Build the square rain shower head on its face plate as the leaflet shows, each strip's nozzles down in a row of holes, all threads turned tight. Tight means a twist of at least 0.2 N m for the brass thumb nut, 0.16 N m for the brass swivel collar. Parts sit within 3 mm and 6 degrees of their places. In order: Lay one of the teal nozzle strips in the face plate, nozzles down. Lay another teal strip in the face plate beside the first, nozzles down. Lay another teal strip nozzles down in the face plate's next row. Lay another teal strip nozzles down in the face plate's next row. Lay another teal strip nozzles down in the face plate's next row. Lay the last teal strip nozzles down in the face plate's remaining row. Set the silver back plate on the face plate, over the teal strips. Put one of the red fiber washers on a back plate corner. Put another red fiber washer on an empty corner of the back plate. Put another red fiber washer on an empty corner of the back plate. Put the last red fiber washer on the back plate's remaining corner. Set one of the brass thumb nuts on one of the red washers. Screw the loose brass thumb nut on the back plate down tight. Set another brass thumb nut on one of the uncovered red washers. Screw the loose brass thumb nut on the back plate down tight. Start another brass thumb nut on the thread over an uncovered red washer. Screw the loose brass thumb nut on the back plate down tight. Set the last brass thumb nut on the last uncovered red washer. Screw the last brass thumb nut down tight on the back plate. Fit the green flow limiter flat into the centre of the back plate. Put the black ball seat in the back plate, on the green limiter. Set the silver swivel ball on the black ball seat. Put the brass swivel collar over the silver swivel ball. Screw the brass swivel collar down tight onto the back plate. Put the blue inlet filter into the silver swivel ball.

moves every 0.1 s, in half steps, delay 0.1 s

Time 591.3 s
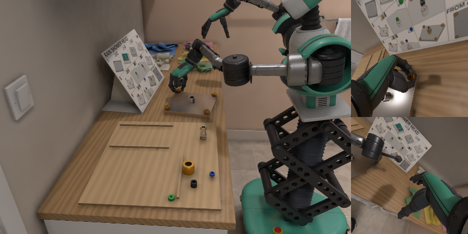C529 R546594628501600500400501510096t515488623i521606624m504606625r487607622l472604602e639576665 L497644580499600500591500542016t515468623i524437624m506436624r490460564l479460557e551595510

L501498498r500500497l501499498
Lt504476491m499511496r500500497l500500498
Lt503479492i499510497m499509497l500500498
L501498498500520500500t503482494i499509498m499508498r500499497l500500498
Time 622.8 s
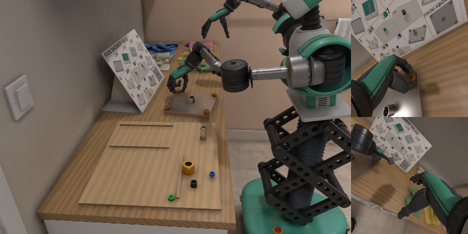C529 R546594628501600500400501510096t515488623i521606624m504606625r487607622l472604602e639576664 L497645580500600500600500502025t515474624i523434626m506433625r490460566l478461560e548596498

Lt501491498i500505499m500504499r500500499l500500499
Lt502480493i499511497m500508497r500500497l500500498
L498500499500504500500t504469487i498516494m499513494
L498498499500542500500t504465484i497518493m499515493r500500497l501499497
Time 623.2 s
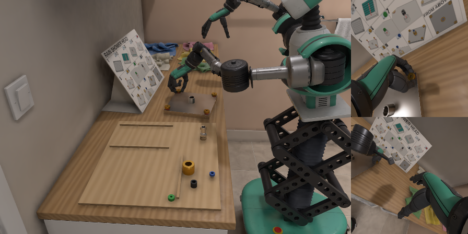C529 R546594628501600500400501510096t515488623i521606624m504606625r487607622l472604602e639576664 L497645580500600500600500501016t516469623i523437625m506438624r490460563l479461557e548596498

L498498499500584500500t504463482i497520492m499517492r500500497
L498498499500604500500i497521492m500516493l501499498e491502429
L500498500501606498500t499463482m501514494r500500497l500500498
L500498500503602499500t494465482i497522491l500500498e498498464
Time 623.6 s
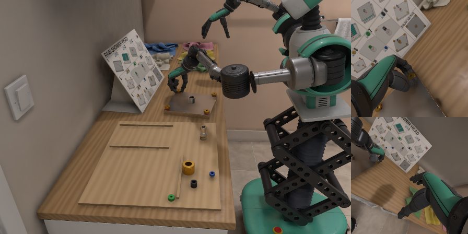C529 R546594627501600500400501510096t515488623i521606624m504606625r487607622l472604602e639576664 L497645579501600498578498437013t525466623i523436625m505441623r490460560l479460555e546597485

L502498501503596499500t492467484m500512494r500499497l500500498
L503498502502590501500t488469485m500509495l500499498e502504513
L505496503503590499500t484472487i498523491m500506497l500499498
L503496502501586498500t487478491i498517494m501504498
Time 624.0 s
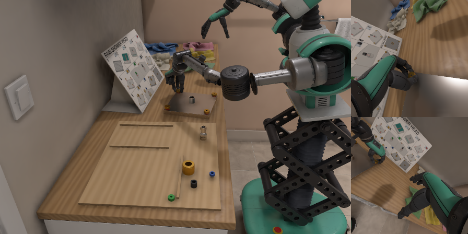C529 R545594628501600500400501510096t515488623i521606624m504606625r487607622l472604602e639576664 L496645579500600499521499402006t532462621i523435626m505446622r490459557l478459552e547597487

L505494503503560499500t495493498i499508498m500501500l500501500
L503498499500490500500t497503501i500501500m500497501r500500501l500501501
Lt496505501i500499500m500495501
Lt495504501m500494501
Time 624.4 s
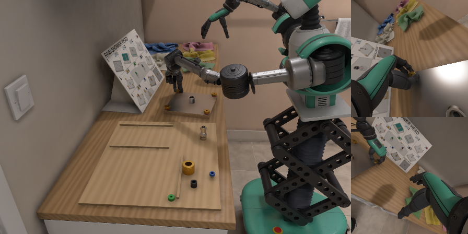C529 R546594628501600500400501510096t515488623i521606624m504606625r487607622l472604602e639576664 L496645579500600499510499400009t534463621i523433626m504446622r490459558l478460552e547598490

Lt496504500i499499499m500495500
Lt497506501i500498499m500493501
Lt493506501i500500499m500491502r500500502l501500502
Lt490508502i500497500m501487503r500501504l501502503
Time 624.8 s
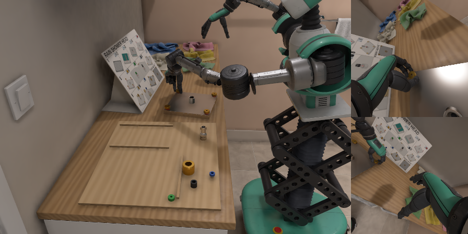C529 R546594628501600500400501510096t515488623i521606624m504606625r487607622l472604602e639576664 L496645579500600499509499400020t528470622i523430625m504439623r490459559l478460553e547598490

Lt490506502i500499500m502490502r500501504l501501505
Lt492504501i501500500m502495501r500500504
L500498500t495502501m501499501r500499503l500500503
L500486500t497501500r500500502
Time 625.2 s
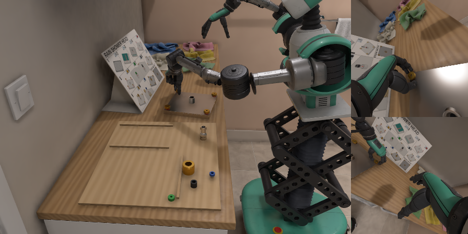C529 R546594628501600500400501510096t515488623i521606624m504606625r487607622l472604602e639576664 L496645579500600499510499400031t517476624i524430625m506430625r490460564l479461558e547598490

L500472500t498501500r500500502l500500502
L500476500
hold
hold
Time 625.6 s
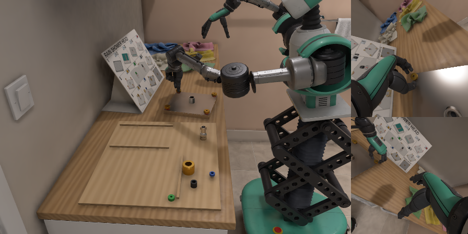C529 R546594628501600500400501510096t515488623i521606624m504606625r487607622l472604602e639576664 L496641579500600499510499400031t516476624i524430625m506430625r490460566l479461560e547597490

hold
L500484477500496500500t499499500
L500466453500492500500t500496499i499502499m500502499l500500499
L497452431502490501500t500499500i500502500m500502500l500500499e496480425
L497446416500488500500t500498500i500501500m500501500
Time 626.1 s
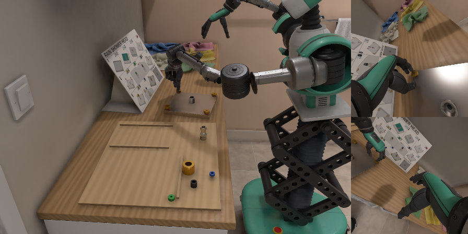C529 R546594628501600499400501510096t515488623i521606624m504606625r487607622l472604602e639576664 L496636573500600499514499401028t515474624i523431625m506431625r490460566l479461559e546594479

L497444407500486500500t500494499i500503500m500503499r500500498l500500499
L497446407501486498500t500500501i500501500m500502500r499500500l500500501
L497448405501486498500t500499500l500500501
L498450403500486500500t500495499i500503500m500503500r500500499l500500499e521478422
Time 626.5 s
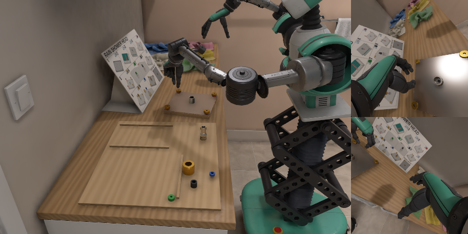C529 R546594628501600499400501510096t515488623i521606624m504606625r487607622l472604602e640575664 L495624553499600500524500403024t515472624i524433625m506433625r490460565l478461559e549591461

L497452400500484500500t500501500i500500501m500500501r500500501l501500500e526478425
L497458400499484497500m500499500e530484431
L496462397499486497500t500504501i500499500e531484437
L495466396500486500500
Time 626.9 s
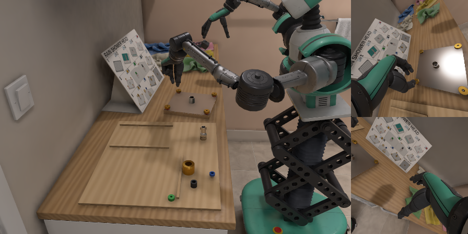C529 R546594627501600500400501510096t515488623i521606624m504606625r487607622l472604602e639576664 L495615531499600500535501406024t515473624i524433626m506434625r490460566l479461559e556587445

L496472395500486500500
L496478395500486500500
L496482395500486500500
L497488393500486500500
